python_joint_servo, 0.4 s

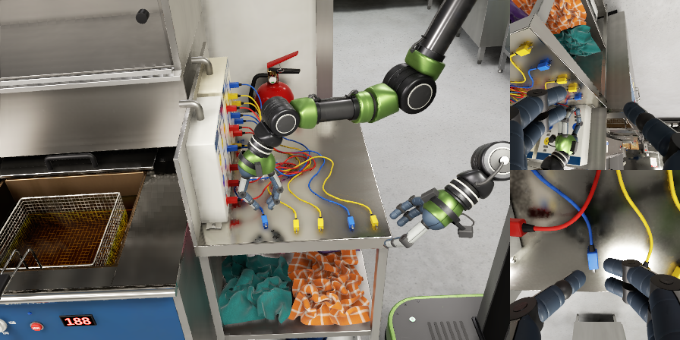R joints -21 22 77 0 -60 -166, 626 7 61, -6 15 -99, -99 -17 3, 19, tips 0 -19 145, 12 17 147, -12 17 147. L joints -9 -47 141 -39 -50 -76, 343 206 140, 62 -29 -73, 42 91 0, 60, tips 0 39 145, 12 -38 147, -12 -38 147. Torso joints 758. Base. Camera 557 952 878, 7 -80 -60, -100 -2 -9
right.servo_j([-0.359, 0.388, 1.343, -0.001, -1.050, -2.894])
right.gripper.move(0.019)
right.move_thumb(0.000, -0.019, 0.145)
right.move_index(0.012, 0.017, 0.147)
right.move_middle(-0.012, 0.017, 0.147)
left.servo_j([-0.165, -0.825, 2.464, -0.677, -0.878, -1.319])
left.gripper.move(0.060)
left.move_thumb(0.000, 0.039, 0.145)
left.move_index(0.012, -0.038, 0.147)
left.move_middle(-0.012, -0.038, 0.147)
torso.move(0.758)
base.move(0.000, 0.000, 0.000)

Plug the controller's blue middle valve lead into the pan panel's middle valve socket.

right.servo_j([-0.364, 0.389, 1.226, -0.025, -0.933, -2.861])
right.move_thumb(0.000, -0.018, 0.145)
right.move_index(0.012, 0.017, 0.146)
right.move_middle(-0.012, 0.017, 0.146)
left.servo_j([-0.167, -0.825, 2.464, -0.679, -0.879, -1.317])
left.move_thumb(0.000, 0.040, 0.146)
left.move_middle(-0.012, -0.039, 0.147)
